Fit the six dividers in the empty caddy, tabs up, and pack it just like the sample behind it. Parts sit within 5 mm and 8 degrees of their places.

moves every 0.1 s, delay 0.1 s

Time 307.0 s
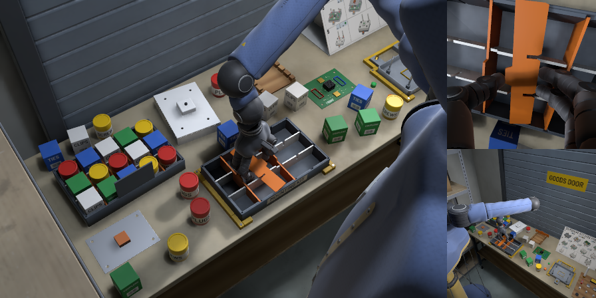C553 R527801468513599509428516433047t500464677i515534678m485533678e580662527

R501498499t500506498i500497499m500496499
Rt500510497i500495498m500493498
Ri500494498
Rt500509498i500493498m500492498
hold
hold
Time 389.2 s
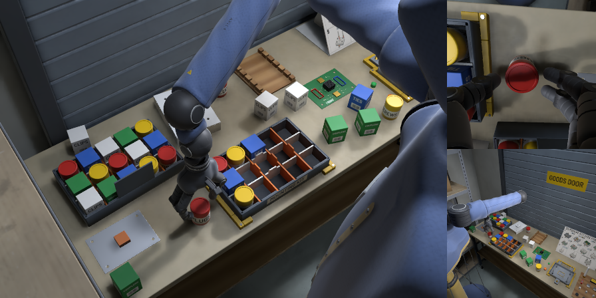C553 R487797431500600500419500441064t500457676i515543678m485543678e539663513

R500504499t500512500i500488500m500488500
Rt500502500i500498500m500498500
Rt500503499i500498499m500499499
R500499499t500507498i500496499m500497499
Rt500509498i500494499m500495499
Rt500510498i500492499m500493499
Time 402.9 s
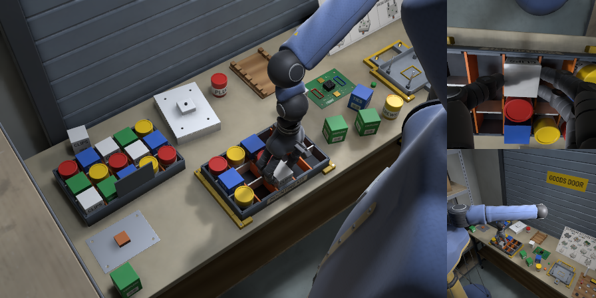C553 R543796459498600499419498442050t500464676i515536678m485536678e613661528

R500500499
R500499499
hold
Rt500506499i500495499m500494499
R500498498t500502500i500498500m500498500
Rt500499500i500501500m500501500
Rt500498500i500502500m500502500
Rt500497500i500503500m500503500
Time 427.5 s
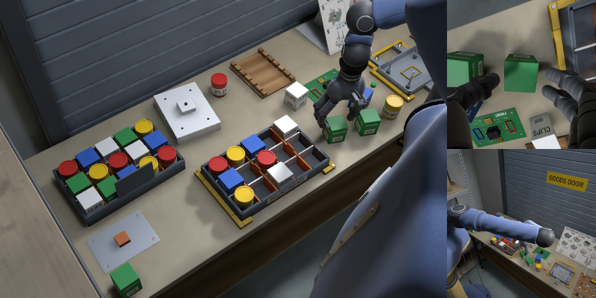C553 R590795506500600500403500474066t500455676i515544678m485544678e684655503

R501503499t500499500e498496502
R500503499
R500503499t500509500i500492500m500492500
R500503499t500512500i500488500m500488500
R500502499t500512500i500488500m500488500
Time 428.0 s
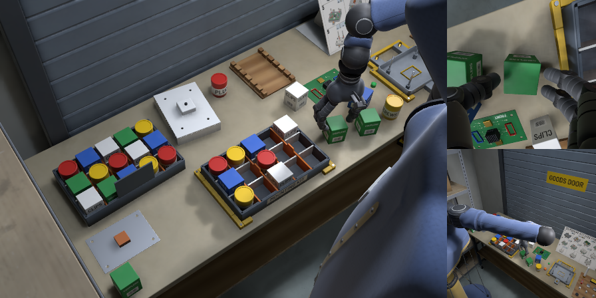C553 R590798507500600500403500474062t500457677i515542678m485542678e683654504

Rt500501500i500500499m500500499
R500498499t500504498i500499499m500498499
R501499499t500508497i500496498m500495498
Rt500509497i500494499
R500498498t500510498i500492499m500492499
hold
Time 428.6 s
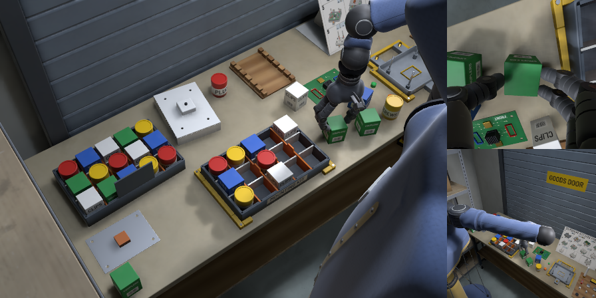C553 R591798507500600500403500474050t500464676i515537677m485537678e682654504

hold
R500495498
R501490498
R501481498
R500473499
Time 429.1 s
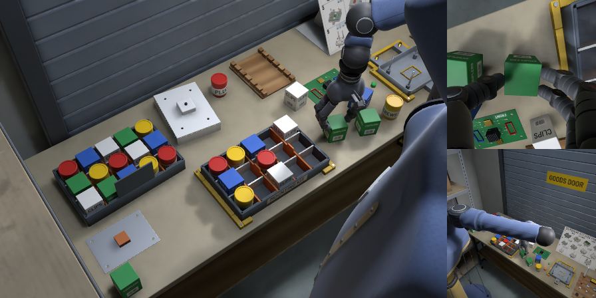C553 R591796507500600500403500474050t500464676i515536678m485536678e683654504

R498465497
R494460495500498500500
R487462492500495500500
R479469488500493499500
R469479483500490499500
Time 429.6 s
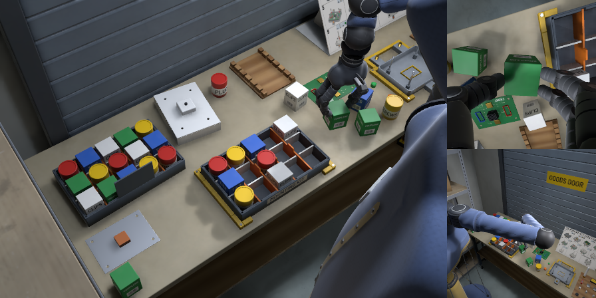C553 R587777504499600500405499469050t500464676i515536678m485536678e688653500

R461488479500487499500
R458497477500486499500
R459503478500486500500
R467506481500488500500
R476505484500491500500
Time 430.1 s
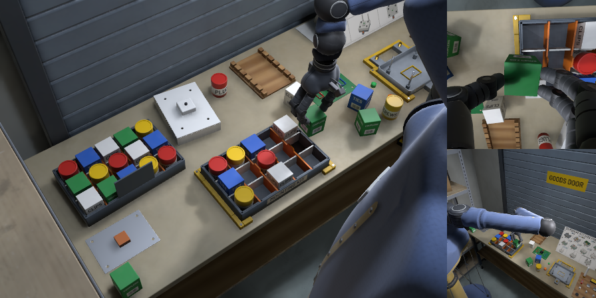C553 R566775494500600501415500448050t500464676i515536678m485536678e667653514

R486504489500495500500
R493502494500497501500
Re499497500
R500499499
hold
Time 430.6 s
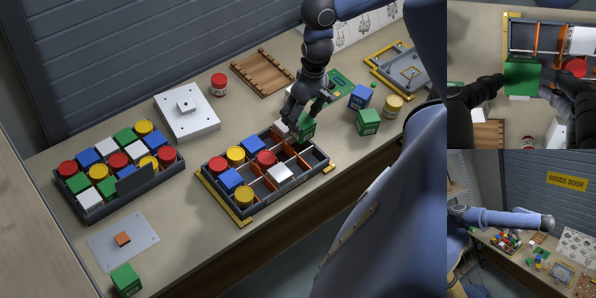C553 R560777491500600501419500441050t500464676i515536678m485536678e657654518

hold
R500505498
R500513498499500501500
R500517499
R501519499
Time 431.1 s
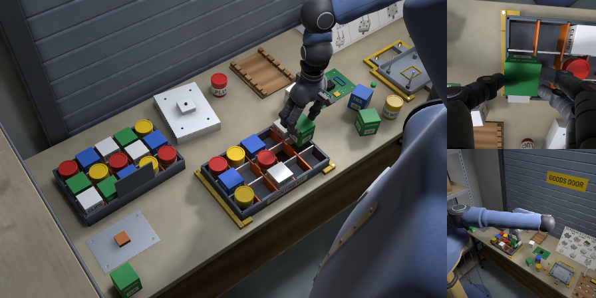C553 R560781491499600500419499441050t500464676i515536678m485536678e656654518

R501520499e497502502
R500519499e495501502
R500519499e495502502
R501520498
R501515499
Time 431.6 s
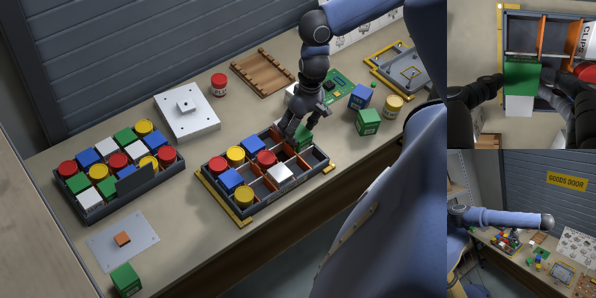C553 R560793491499600499419499442050t500464676i515536678m485536678e652656520

R500509499
R500503498
R501500498
hold
hold
